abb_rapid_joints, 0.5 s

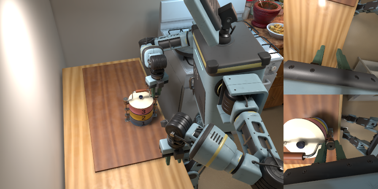R joints 79 17 -72 123 79 -110 167, 295 -29 190, 0 0 -100, -92 -40 0, 24. L joints 95 93 -73 131 99 -100 -42, 274 422 261, -1 0 -100, -99 -17 1, 35. Torso joints 511. Base. Camera 427 924 1097, -4 -72 -69, -100 5 0
T_ROB_R: MoveAbsJ [78.8,16.7,-72.1,122.6,78.9,-109.9,167.2], vmax, fine, tool0;
T_ROB_R: g_MoveTo 24.2;
T_ROB_L: MoveAbsJ [95.2,93.3,-72.6,130.8,99.2,-100.2,-42.1], vmax, fine, tool0;
T_ROB_L: g_MoveTo 34.7;
Set_torso [510.9];
Set_base [0.0,0.0,0.0];

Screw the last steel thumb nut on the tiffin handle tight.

T_ROB_R: MoveAbsJ [80.6,17.4,-73.5,122.6,80.0,-107.6,166.8], vmax, fine, tool0;
T_ROB_R: g_MoveTo 39.2;
T_ROB_L: MoveAbsJ [95.1,93.3,-72.7,130.8,99.2,-100.2,-42.1], vmax, fine, tool0;
